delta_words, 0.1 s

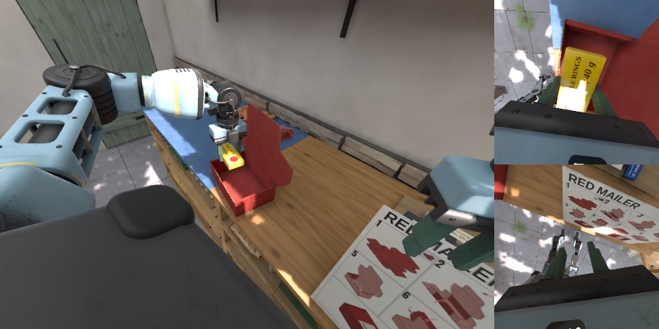R 232 228 100, -1 100 1, 95 1 -31, 40. L -62 409 516, -2 100 -1, 88 2 47, 56. Base. Head 43 41. Camera 575, 0 66 75, 100 0 0

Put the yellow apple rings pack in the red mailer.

R right 0 L right 8 down 45 away 18 tipaway 1 close 10 B500500500
